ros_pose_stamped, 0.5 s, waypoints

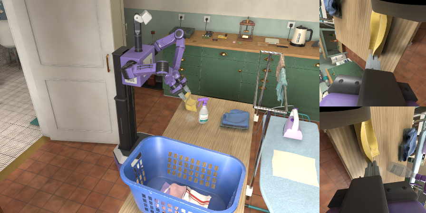R 455 -6 891, 65 -1 -76, 76 1 65, 2. L 455 133 890, 66 1 -75, -75 0 -66, 2. Base. Camera 936 -1914 2032, -29 80 -53, 94 34 -1
right_pose: {position: {x: 0.4548, y: -0.0057, z: 0.8914}, orientation: {x: 0.662, y: 0.664, z: 0.243, w: 0.248}}
right_gripper: {position: 0.0017}
left_pose: {position: {x: 0.4552, y: 0.1335, z: 0.8899}, orientation: {x: -0.664, y: 0.661, z: -0.244, w: 0.252}}
left_gripper: {position: 0.0018}
base: {forward: 0.0000, left: 0.0000, turn_left: 0.000}

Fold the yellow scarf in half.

right_pose: {position: {x: 0.4662, y: -0.0088, z: 0.9469}, orientation: {x: 0.696, y: 0.698, z: 0.120, w: 0.118}}
right_gripper: {position: 0.0000}
left_pose: {position: {x: 0.4663, y: 0.1302, z: 0.9456}, orientation: {x: -0.699, y: 0.694, z: -0.118, w: 0.121}}
left_gripper: {position: 0.0000}
